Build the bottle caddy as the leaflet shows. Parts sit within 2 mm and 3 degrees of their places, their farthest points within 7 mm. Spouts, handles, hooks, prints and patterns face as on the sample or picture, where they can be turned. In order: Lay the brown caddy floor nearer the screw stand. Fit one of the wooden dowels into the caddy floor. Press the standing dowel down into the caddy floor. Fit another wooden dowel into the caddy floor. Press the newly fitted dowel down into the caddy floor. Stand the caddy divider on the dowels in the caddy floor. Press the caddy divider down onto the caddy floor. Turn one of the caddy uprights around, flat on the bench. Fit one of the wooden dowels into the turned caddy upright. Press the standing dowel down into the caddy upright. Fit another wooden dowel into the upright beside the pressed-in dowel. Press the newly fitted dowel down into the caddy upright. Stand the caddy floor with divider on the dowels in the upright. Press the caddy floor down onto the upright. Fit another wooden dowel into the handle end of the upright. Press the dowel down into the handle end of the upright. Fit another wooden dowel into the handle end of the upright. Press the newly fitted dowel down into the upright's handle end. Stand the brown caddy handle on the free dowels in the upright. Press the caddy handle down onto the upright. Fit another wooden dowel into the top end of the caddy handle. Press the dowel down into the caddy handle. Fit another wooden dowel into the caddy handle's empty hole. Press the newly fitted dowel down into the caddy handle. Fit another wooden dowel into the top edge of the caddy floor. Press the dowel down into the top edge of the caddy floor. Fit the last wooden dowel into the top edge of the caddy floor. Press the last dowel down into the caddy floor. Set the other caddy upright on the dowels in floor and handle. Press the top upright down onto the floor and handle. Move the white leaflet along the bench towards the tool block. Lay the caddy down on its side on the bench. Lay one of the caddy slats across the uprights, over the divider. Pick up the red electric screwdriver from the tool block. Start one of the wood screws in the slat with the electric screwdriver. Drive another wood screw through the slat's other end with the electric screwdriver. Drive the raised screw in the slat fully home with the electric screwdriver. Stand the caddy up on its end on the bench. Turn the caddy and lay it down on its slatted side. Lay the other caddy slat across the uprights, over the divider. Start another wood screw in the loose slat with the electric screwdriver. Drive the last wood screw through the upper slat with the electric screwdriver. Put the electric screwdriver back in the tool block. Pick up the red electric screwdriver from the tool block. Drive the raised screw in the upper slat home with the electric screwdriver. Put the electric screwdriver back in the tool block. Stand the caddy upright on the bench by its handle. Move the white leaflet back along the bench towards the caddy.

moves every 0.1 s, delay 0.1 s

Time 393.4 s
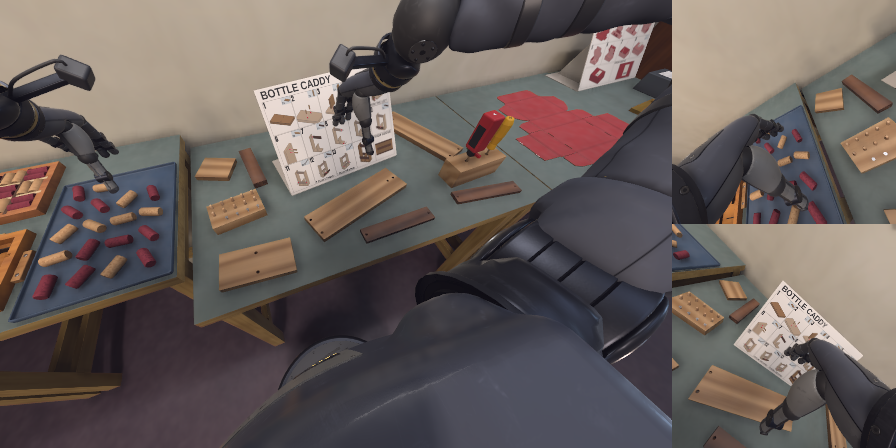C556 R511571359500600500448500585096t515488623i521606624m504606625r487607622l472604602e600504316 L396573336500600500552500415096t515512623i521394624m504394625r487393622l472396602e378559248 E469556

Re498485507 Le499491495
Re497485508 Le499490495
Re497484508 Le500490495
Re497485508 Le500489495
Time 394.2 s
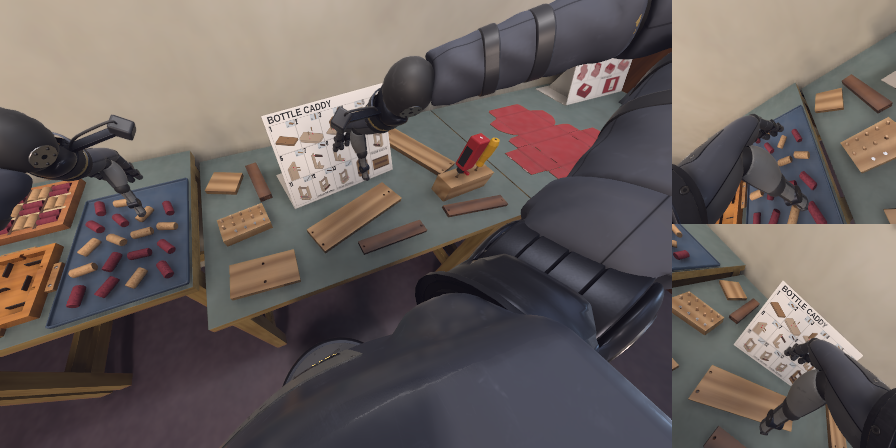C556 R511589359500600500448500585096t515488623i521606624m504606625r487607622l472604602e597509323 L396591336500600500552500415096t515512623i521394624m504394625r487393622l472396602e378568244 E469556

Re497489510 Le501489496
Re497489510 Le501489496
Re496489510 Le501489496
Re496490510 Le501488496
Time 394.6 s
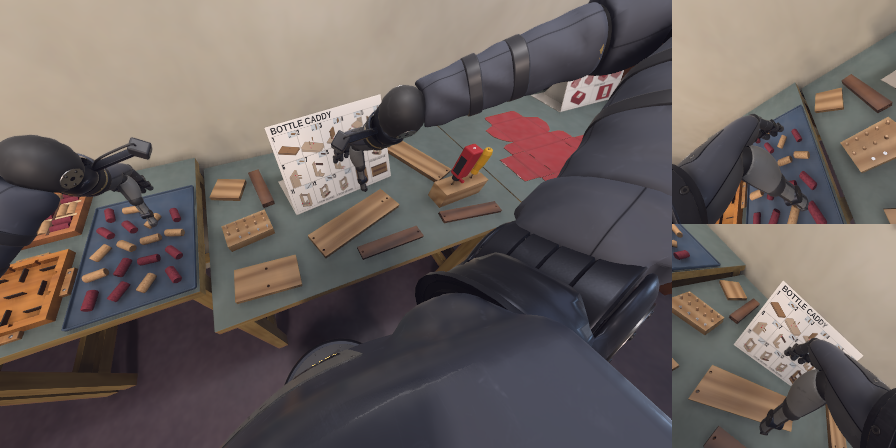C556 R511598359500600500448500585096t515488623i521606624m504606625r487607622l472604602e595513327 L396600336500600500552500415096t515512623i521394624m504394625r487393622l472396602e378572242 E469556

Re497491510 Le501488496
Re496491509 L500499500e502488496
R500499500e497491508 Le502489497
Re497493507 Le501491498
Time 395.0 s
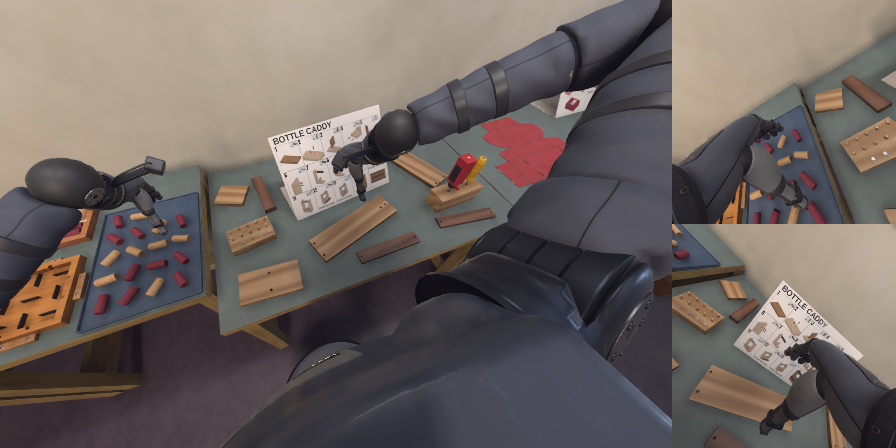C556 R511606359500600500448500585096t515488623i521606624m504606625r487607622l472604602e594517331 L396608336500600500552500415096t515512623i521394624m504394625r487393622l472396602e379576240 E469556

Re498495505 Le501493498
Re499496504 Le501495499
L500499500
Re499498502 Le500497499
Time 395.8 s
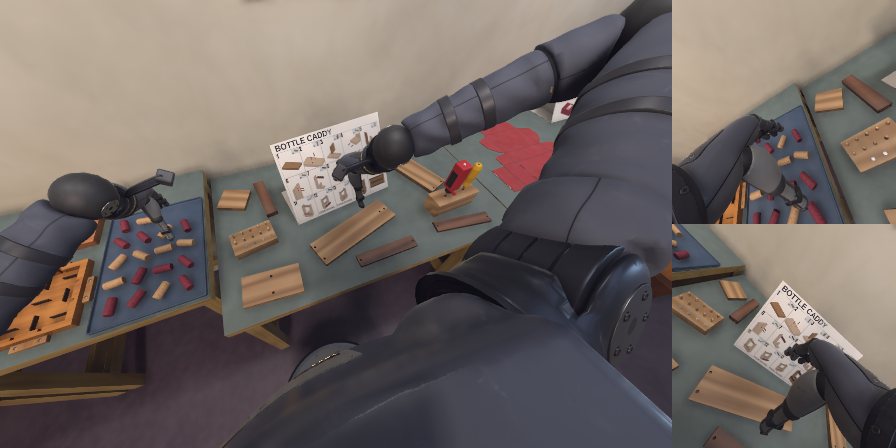C556 R511611359500600500448500585096t515488623i521606624m504606625r487607622l472604602e593520333 L396613336500600500552500415096t515512623i521394624m504394625r487393622l472396602e379578240 E469556

hold
Lt500503499i500496498m500499499
L500499500t499510495i500489494m500492496r500496498l500498499
Lt498517490i500483490m500488493r500492495l499493495
Lt502520487i500478485m500481487r500483489l499487490
Lt500514488m500487489r500481486l499486487
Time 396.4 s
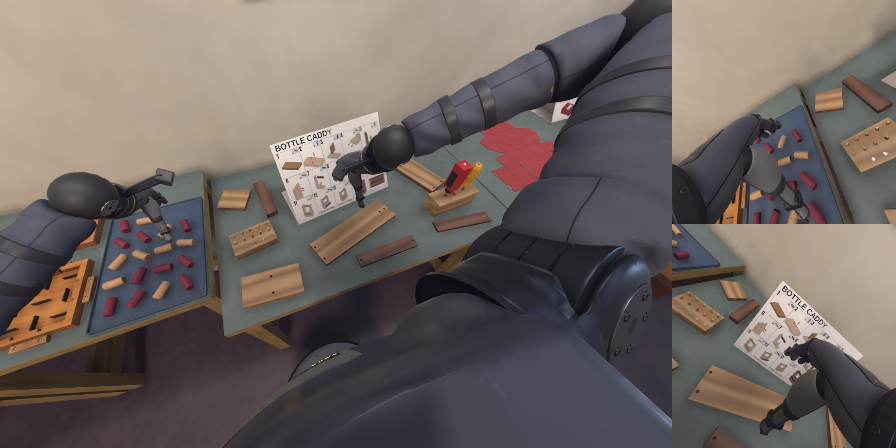C556 R511611359500600500448500585096t515488623i521606624m504606625r487607622l472604602e593520333 L396613336500600500552500415096t514528614i521379617m504381618r487385616l471390598e379577240 E469556

Lt502508492i500491491m500491492l498486486
Lt499503496i500496495m500494495r500493494
Lt500501498r500497497
R500499500 Lt500497503i500507505m500502503r500504503l501505505
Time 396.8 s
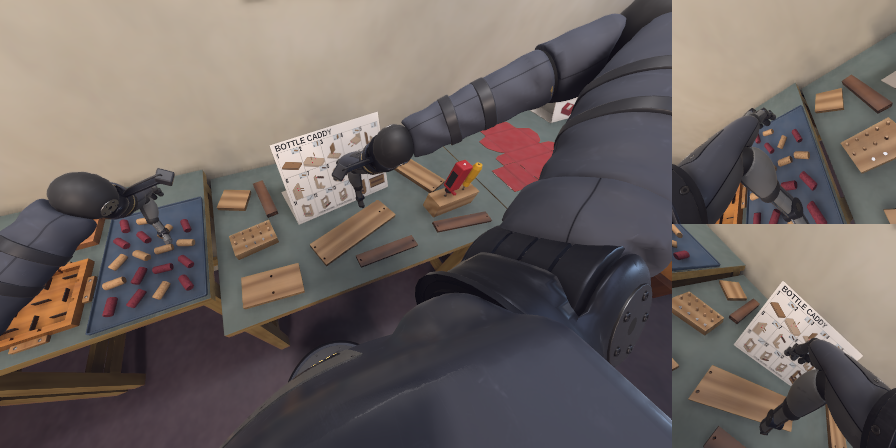C556 R511611359500600500448500585096t515488623i521606624m504606625r487607622l472604602e593520333 L396613336500600500552500415096t515536607i521370608m504371609r487370605l470378587e379577240 E469556

R502494500 L504503498t500490509i500514511m500511510r500512510l502512511
R504488499500499501500 L508507497500501500500t500489509i500513510m500512510
R507477499500498503500 L516515493501503499500t500489508i500512508m500513509r500512509
R510466500500497504500 L524522491502504499500t500493504m500506504r500506504
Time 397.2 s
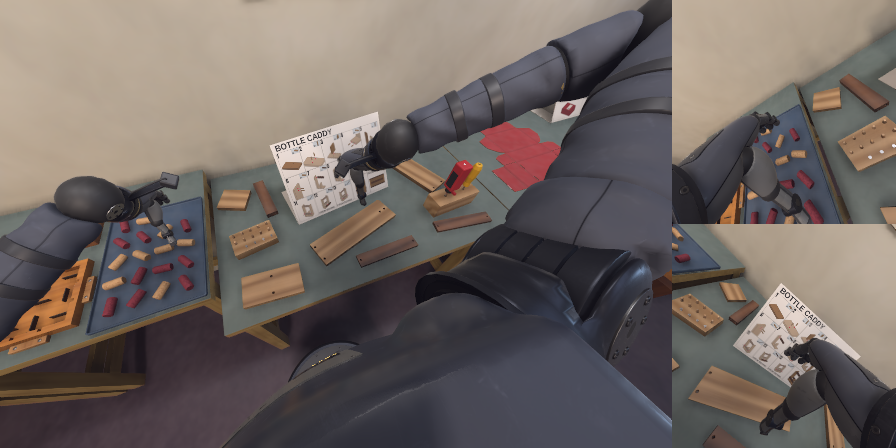C556 R512606358498600500447499585096t515488623i521606624m504606625r487607622l472604602e598519328 L399616334501600500551500414096t515525616i521384619m504383619r487382616l473392600e380579238 E469556

R513459502501497504500e536510470 L529528488502504499500t500495503m500505503r500505503l499498499
R514456504502496504500e541535472 L532530487501504499500t500496502
R513460509502493505500e535547477 L535533487501505499500t500499501i500502501
R511467516502489505500 L537535487502505499500t500495501i500506503m500505501
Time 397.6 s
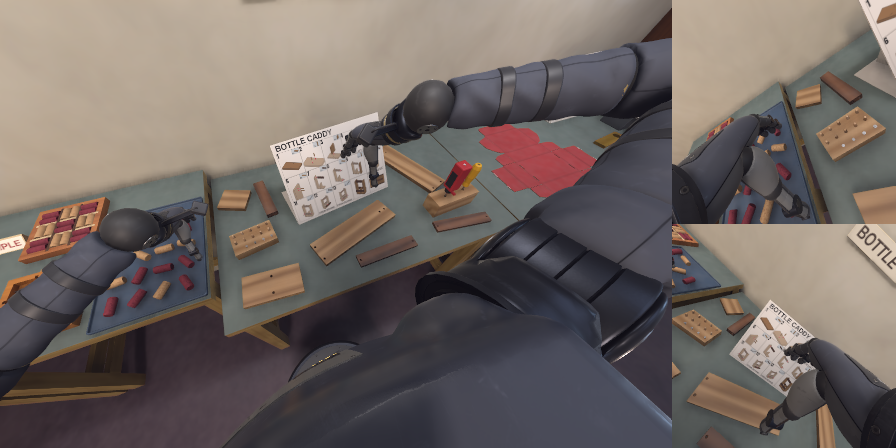C556 R517588361491600502441493581096t515488623i521606624m504606625r487607622l472604602e613531317 L413629329502600503545501411096t515519619i521389621m504388622r487387618l472391599e382587236 E469556

R507482520501486504500 L536536487502505499500t500504498i501500500m500501500
R504496520501485503500e503515499 L535536486502505499500t500499500i500498499
R503512517501484500500e500529506 L535536486502505499500
R505524515501484496500e497556512 L536536486501505499500t500498501m500499500
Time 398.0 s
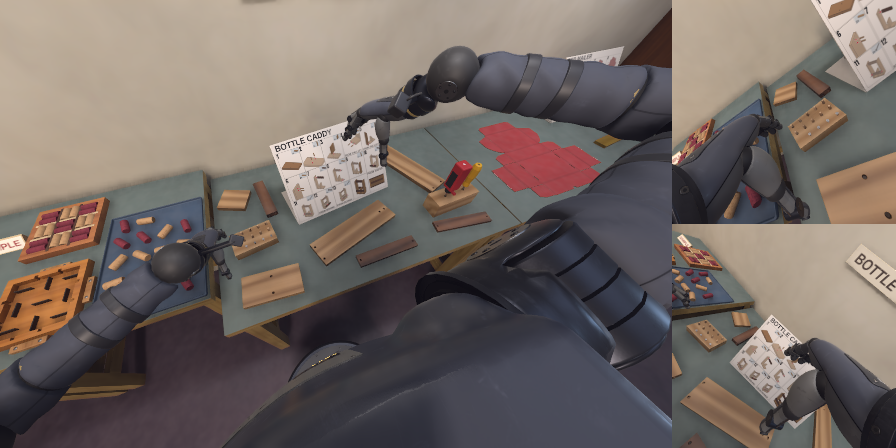C556 R520586369487599500426490566096t515488623i521606624m504606625r487607622l472604602e616541316 L429645323504600506538504408096t515518619i521389621m504389622r487387618l472390599e388597233 E469556

R508531513501486493500e493561511 L537535486501505499500
R509531510501488492500e492547507 L537535487502505499500
R508525506501491492500e494527504 L533533487502505499500
R505515503501495494500 L529529488502505499500
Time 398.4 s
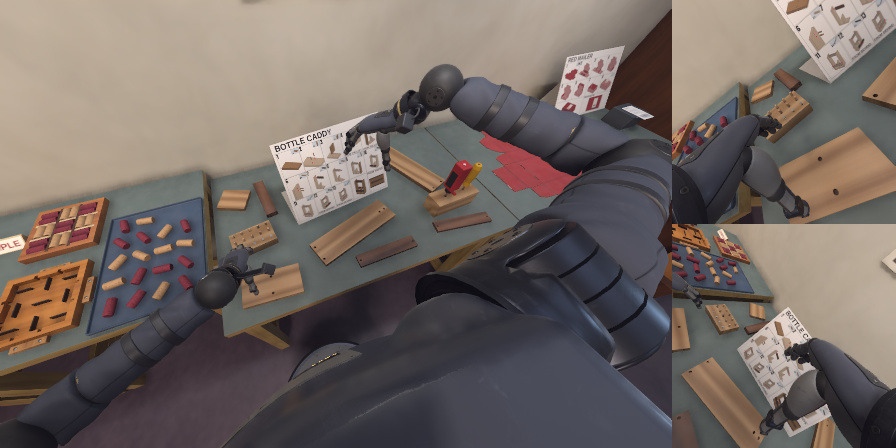C556 R523598372497600499414498552096t515488623i521606624m504606625r487607622l472604602e612561319 L444660318505600507531505405096t515518620i521388621m504388622r487387618l472390599e394606230 E469556

R502507502501498496500 L521521490501503499500
L514513494501502499500
L507507497
L503503499
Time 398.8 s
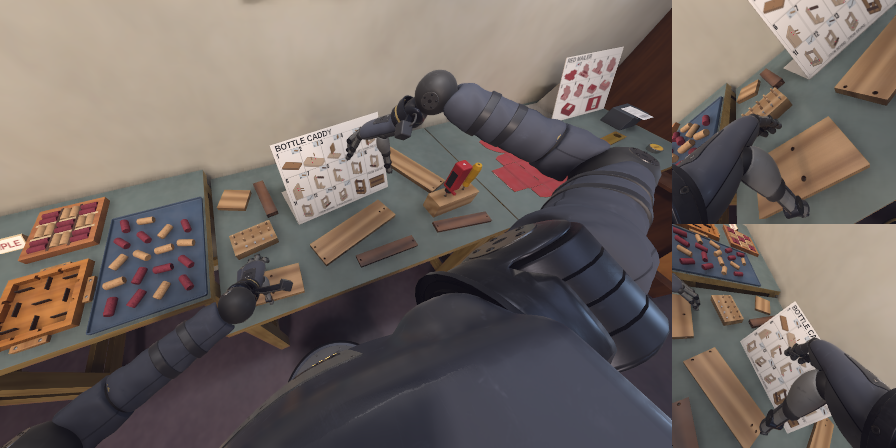C556 R524600373500600500413500550096t515488623i521606624m504606625r487607622l472604602e612563320 L451666315507599509528507404096t515518620i521388621m504388622r487387618l472390599e398610229 E469556

hold
hold
hold
hold
L500503500
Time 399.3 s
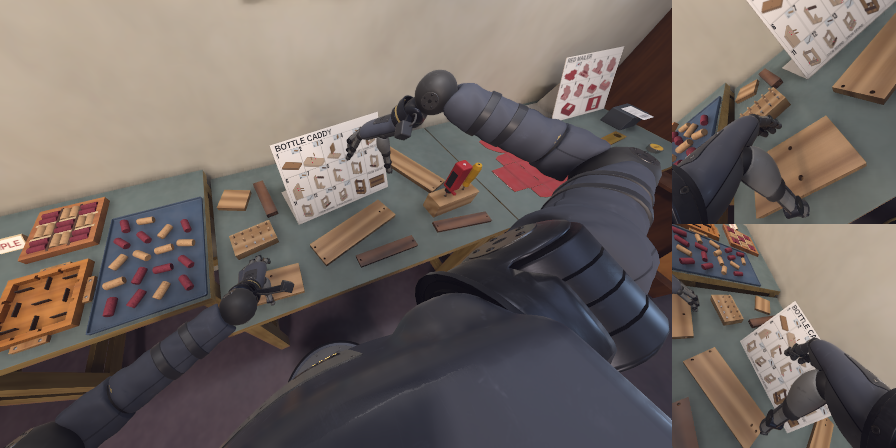C556 R524600373500600500413500550096t515488623i521606624m504606625r487607622l472604602e612563320 L451666315507599509528506404096t515518620i521388621m504388622r487387618l472390599e398610229 E469556

L500507500e500499502
L500511500
L499513501
L501514500499500500500
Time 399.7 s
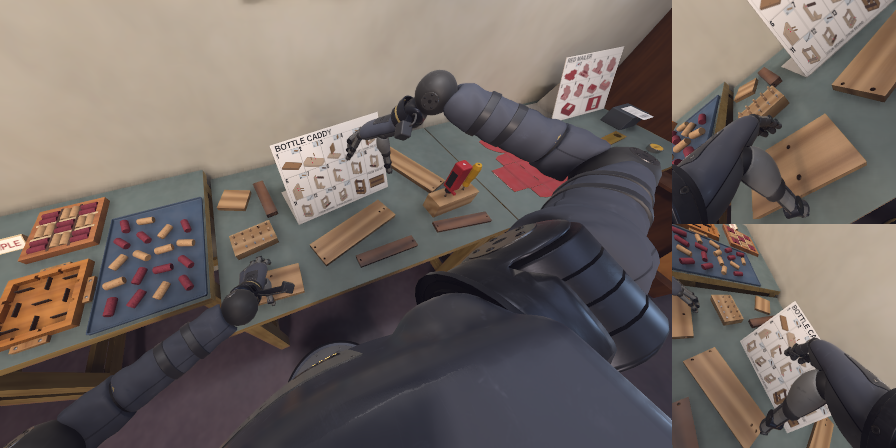C556 R524600373500600500413500550096t515488623i521606624m504606625r487607622l472604602e612563320 L451670315507599509528506404096t515518620i521388621m504388622r487387618l472390599e399611229 E469556

L500512500
L500509500
L500507499
L500504499
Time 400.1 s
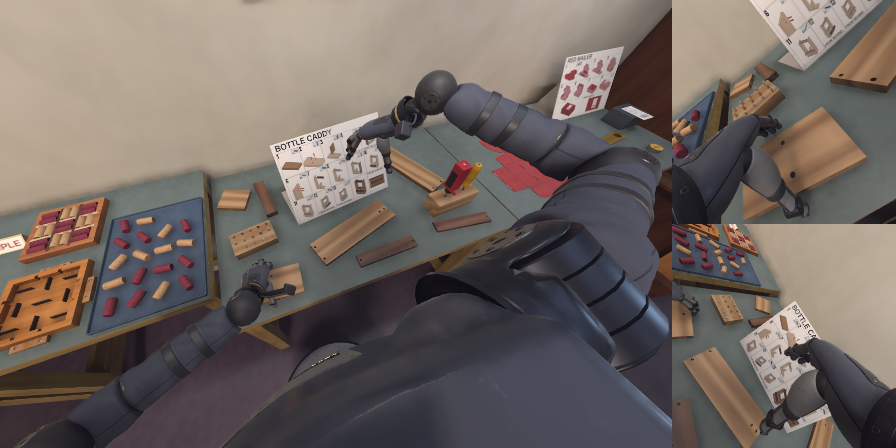C556 R524600373500600500413500550096t515488623i521606624m504606625r487607622l472604602e612563320 L451675315507599508528506404096t515518620i521388621m504388622r487387618l472390599e401612229 E469556

hold
hold
Lt500497502i500504502m500504502r500504502l500507505
Lt500489505i500511505m500512503r500512503l500513508
Li500511504m500512502r500512503
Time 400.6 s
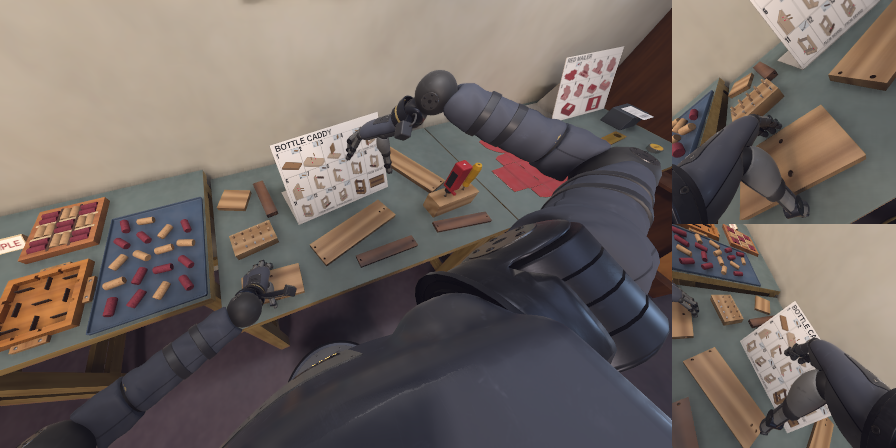C556 R524600373500600500413500550096t515488623i521606624m504606625r487607622l472604602e612563320 L451675315507599508528506404096t515517621i521390622m504390623r487390620l472394601e401612229 E469556

Lt500489502i500511502m500510501r500509501
L500500500t500496501i500499500m500502501r500502501l500499499
Lt500480504i500505502m500505501r500503501
Lt500465504i500513503m500508501r500505501
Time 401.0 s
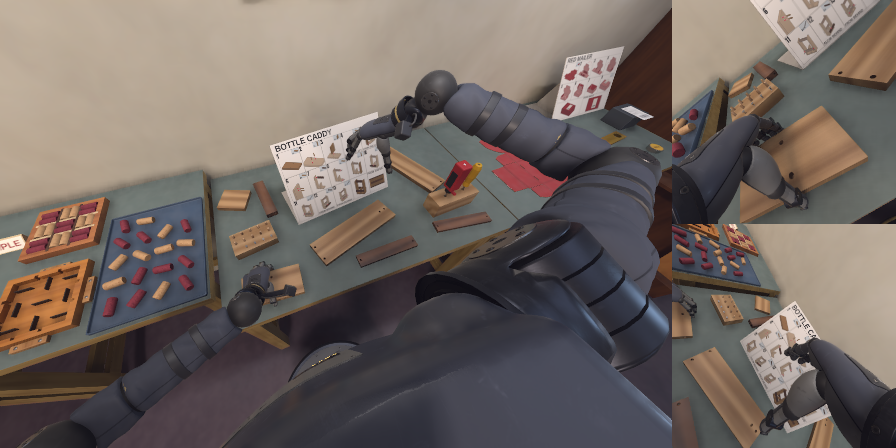C556 R524600373500600500413500550096t515488623i521606624m504606625r487607622l472604602e612563320 L451675315507599508528506404096t515511623i521396625m504398625r487398621l472402606e401612229 E469556

Lt500461503i500518504m500511501r500505501
R500500500 Lt500460502i500520504m500517500l501500501
Lt500459502i499523504r501506501l501504502
hold
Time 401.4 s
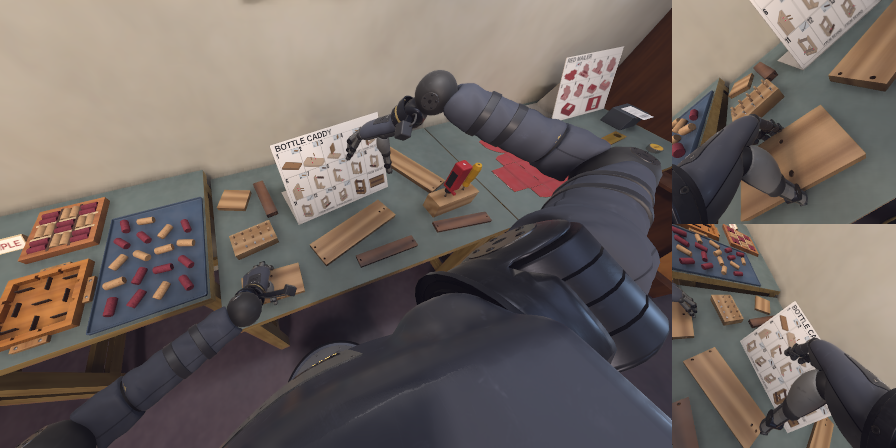C556 R524600373500600500413500550096t515488623i521606624m504606625r487607622l472604602e612563320 L451675315507599508528506404096t516508624i521396625m504398625r487397622l472402605e401612229 E469556

hold
L500498500
L500495500
L500488500
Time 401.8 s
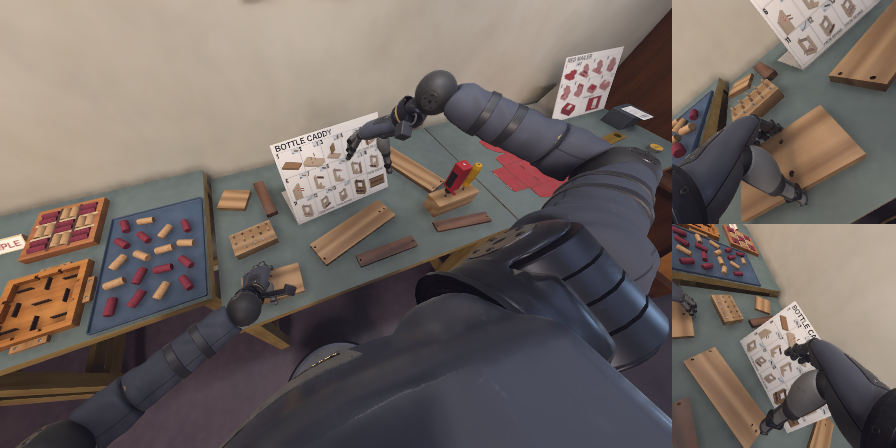C556 R524600373500600500413500550096t515488623i521606624m504606625r487607622l472604602e612563320 L451675315507599507528505404096t516508624i520396625m503398625r487397622l473404606e401612229 E469556

L500483500501499500500
L500481501501496500500t499459502i500523504m501517500
L500483502500492500500
L500488503500487500500e509504507
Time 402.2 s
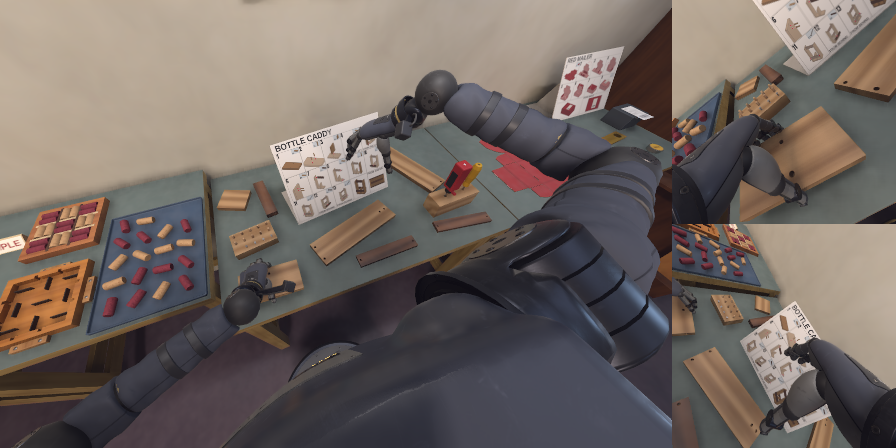C556 R524600373500600500413500550096t515488623i521606624m504606625r487607622l472604602e612563320 L451668316506599509534506406096t516508624i521397625m504398625r487398621l473404606e400612229 E469556

L501494504500484500500e513508508
L500498506500483500500e518510509
L500500507500482500500e520511510
L499500508500482500500
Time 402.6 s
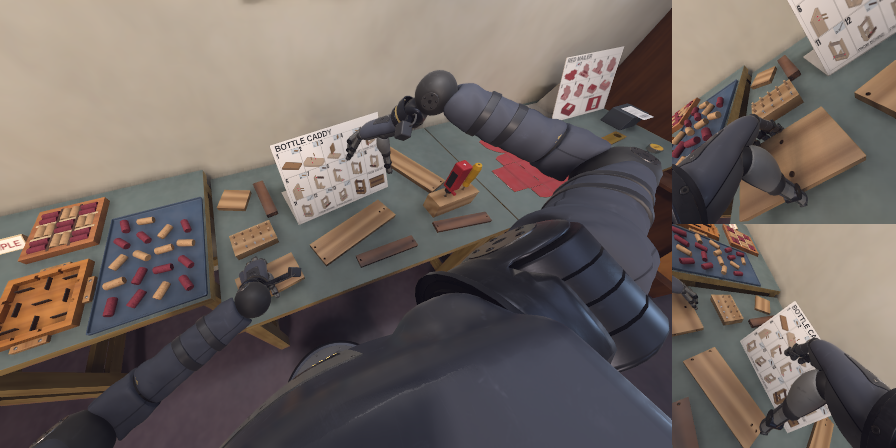C556 R524600373500600500413500550096t515488623i521606624m504606625r487607622l472604602e612563320 L451667318504599510556506417096t515508624i521397625m504398625r488398621l473404606e407616233 E469556

L499500508500482500500
L499500508500482501500t498459502
L500500508500482501500
L500500507500482500500
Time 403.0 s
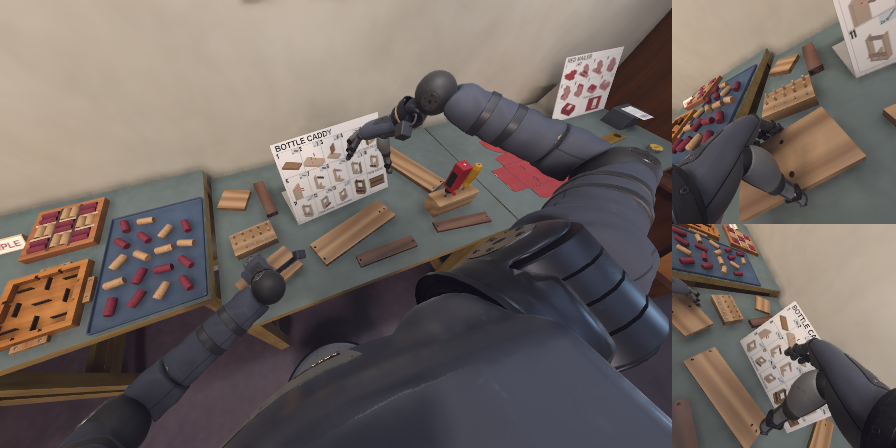C556 R524600373500600500413500550096t515488623i521606624m504606625r487607622l472604602e612563320 L450667321501599510576506435096t515508624i521397625m504398625r488397621l473405606e417619237 E469556

L500500506500482500500e521504514
L500500505500482500500e520503514
L499501505500483500500e519502513
L500504503500486500500
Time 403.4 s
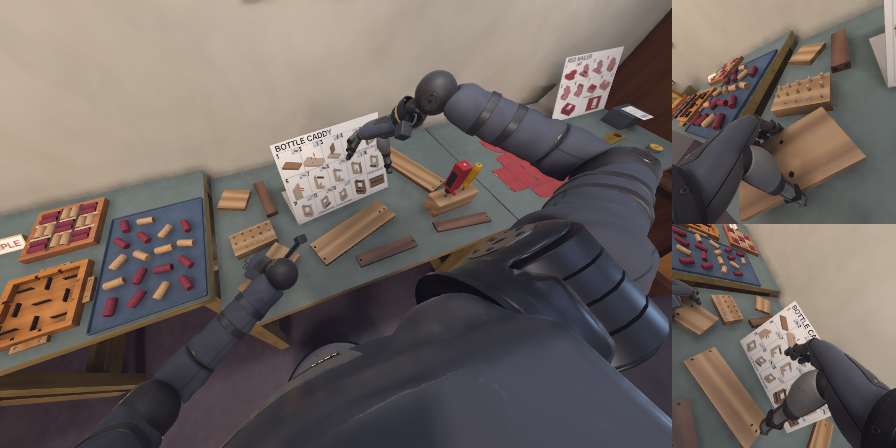C556 R524600373500600500413500550096t515488623i521606624m504606625r487607622l472604602e612563320 L450668324499599510591505458096t514508624i521397625m504398625r488397621l473405606e425621243 E469556

L500506502500490501500
L500509501500495501500
L500511500500498500500
L500511499
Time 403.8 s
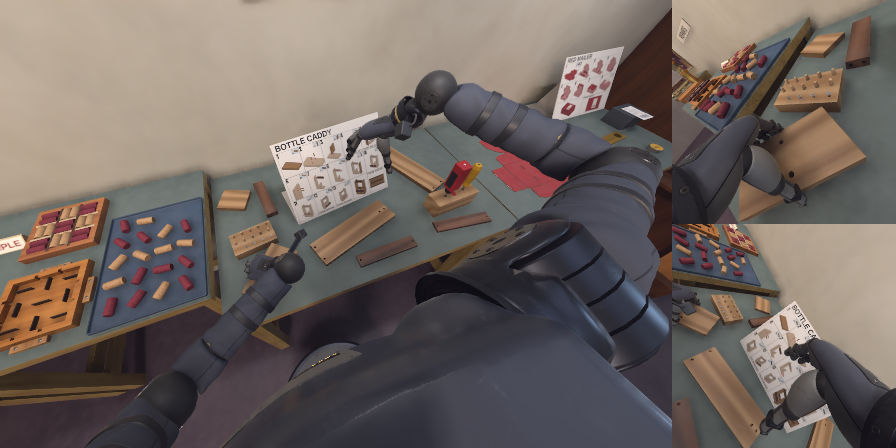C556 R524600373500600500413500550096t515488623i521606624m504606625r487607622l472604602e612563320 L450672325497599510594506467096t514508624i521397625m504398625r488397621l473405606e430622244 E469556

L500509499
L500506500
L500504500
hold
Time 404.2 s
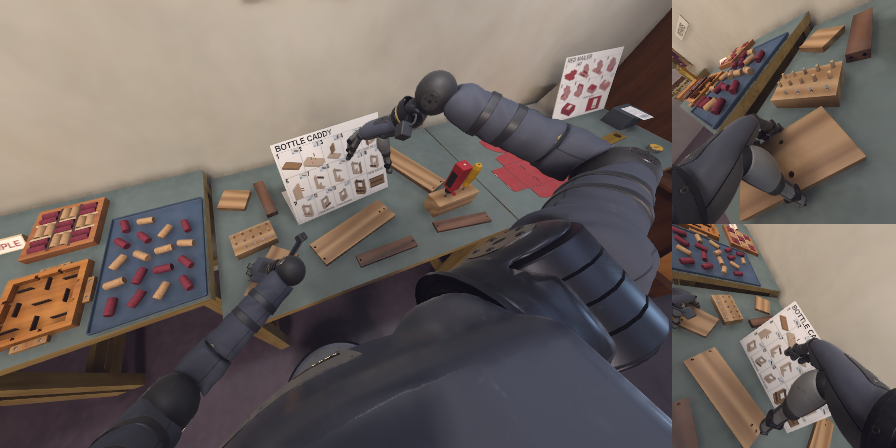C556 R524600373500600500413500550096t515488623i521606624m504606625r487607622l472604602e612563320 L450675325497599510594506467096t514508624i521397625m504398625r488398621l473405606e430622244 E469556

hold
Lt500459502i499522504m501517500
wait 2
L500500500t500480503i500511502m500509500r500503501
Lt499500500i500501500m499500500r500501500
Lt500501500i500499500m500498500r500498500l500498500
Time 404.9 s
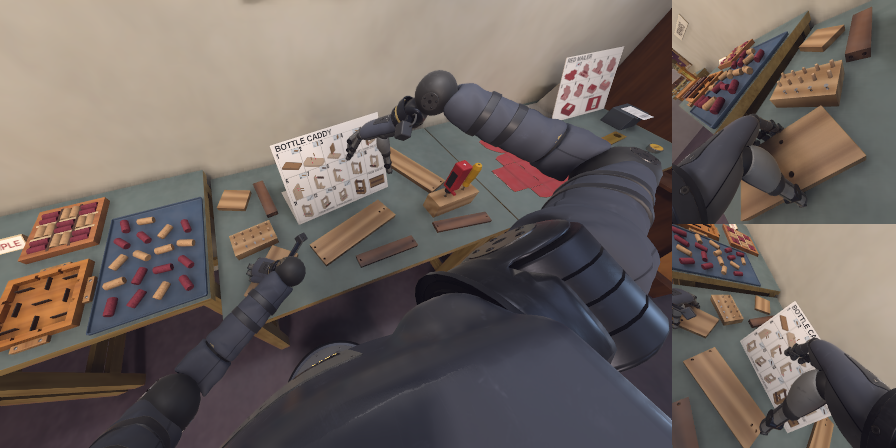C556 R524600373500600500413500550096t515488623i521606624m504606625r487607622l472604602e612563320 L450675324497599510594506467096t515510624i521397625m504398625r487397622l473405606e430622244 E469556

Lt500502499i500497499m500497500r500497500l500497499
Lt500502500i500497499m500496500r500497500l500497499
Lt500506496i500493496m500493497r500493497l500493496
Lt500506497i500495497l500490495
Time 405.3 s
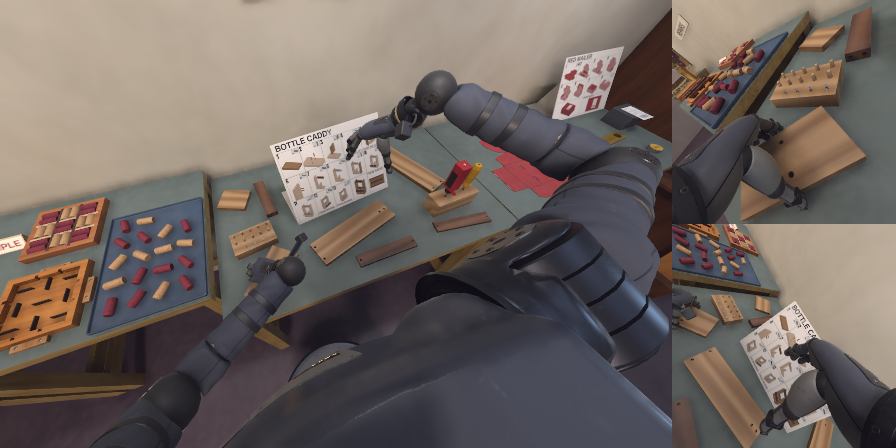C556 R524600373500600500413500550096t515488623i521606624m504606625r487607622l472604602e612563320 L450675325497599510594506467096t514514622i521392623m504392625r487393621l473401605e430622244 E469556

Lt501504498l500490494
Li500499500l500495496
Ll499497498
hold
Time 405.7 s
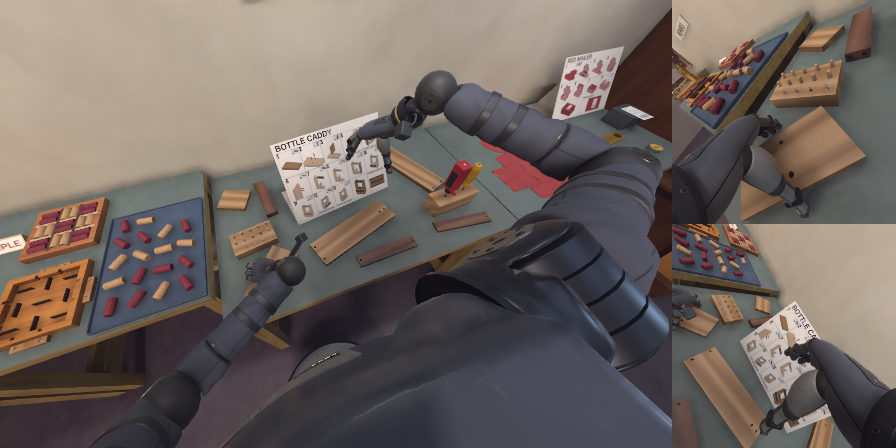C556 R524600373500600500413500550096t515488623i521606624m504606625r487607622l472604602e612563320 L450675325497599510594506467096t515518621i521389621m504389622r487388619l473392600e431622244 E469556

Lt500500499
hold
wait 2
L500497500
L500493499
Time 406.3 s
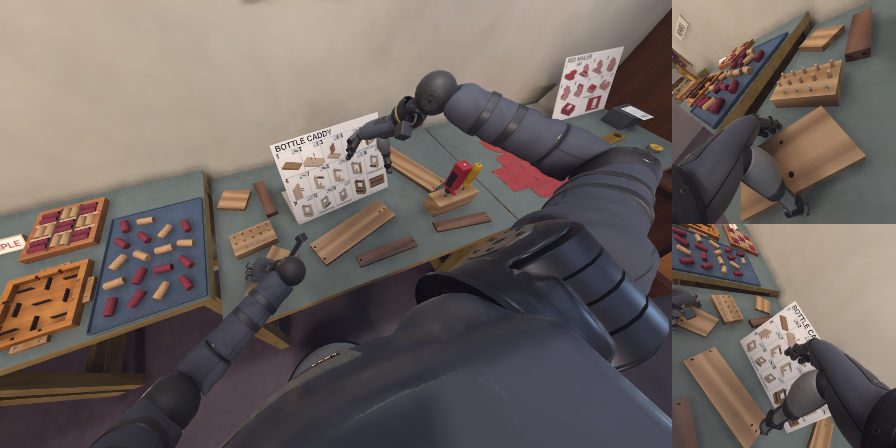C556 R524600373500600500413500550096t515488623i521606624m504606625r487607622l472604602e612563320 L450675325497599510594506467096t515517620i521389622m504389622r487388619l472391599e431622244 E469556

L500487499
L500481498
L500476498
L500474499e494496505
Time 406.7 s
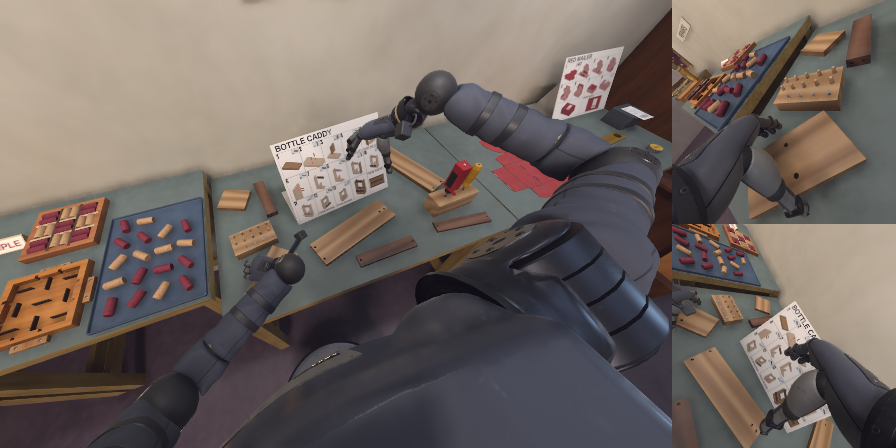C556 R524600373500600500413500550096t515488623i521606624m504606625r487607622l472604602e612563320 L450668324497599510594506467096t515517620i521389622m504389622r487388619l472391599e429622244 E469556

L500478500e494495506
L500485500
L500493500
hold
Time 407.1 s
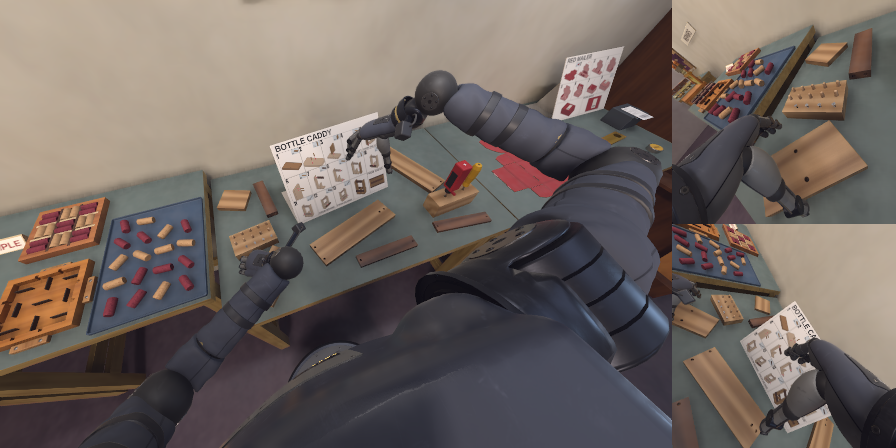C556 R524600373500600500413500550096t515488623i521606624m504606625r487607622l472604602e612563320 L450660324497599510594506467096t515517620i521389622m504389622r487388619l472391599e427620245 E469556

hold
hold
Lt500499500i499501500m500507501r500501501
Lt500498501i497503501m500533497r500521503l501508504
Lt500495503i496504502m501557478r501554491l503537508
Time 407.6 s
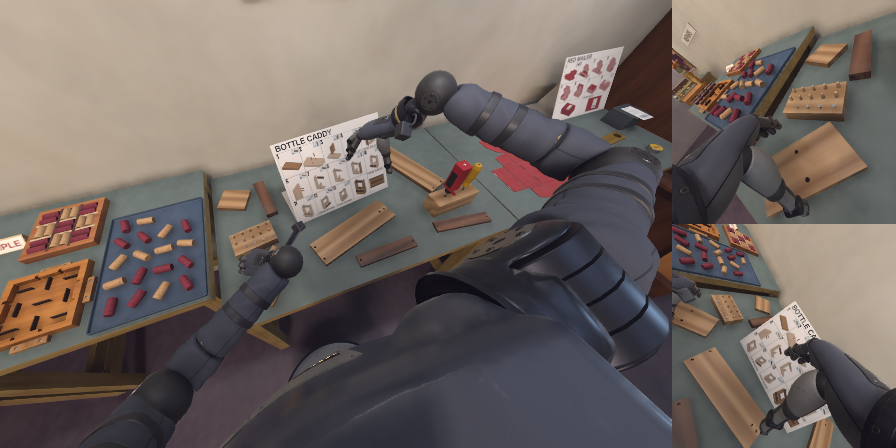C556 R524600373500600500413500550096t515488623i521606624m504606625r487607622l472604602e612563320 L450660324497599510594506467096t515516620i520390622m504400623r487394620l472393600e427620246 E469556

Lt500495503i496504502m502556456r502567460l507564488
Li497503501r502546449l506558462
Lt500499501r502518462l506531457
Lm501502493l502507474
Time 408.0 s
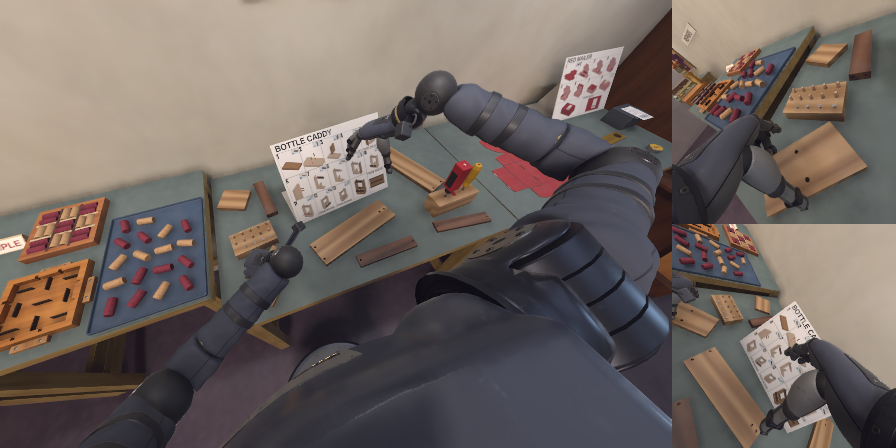C556 R524600373500600500413500550096t515488623i521606624m504606625r487607622l472604602e612563320 L450660324497599510594506467071t515512623i515396624m506456580r490460573l479461571e427620246 E469556

Lm501501494r500500498
L499499500t500496501i500504501r500499495l500499495
L496499503t500487502i500512501
L490500507500501499500t500486501i500511500
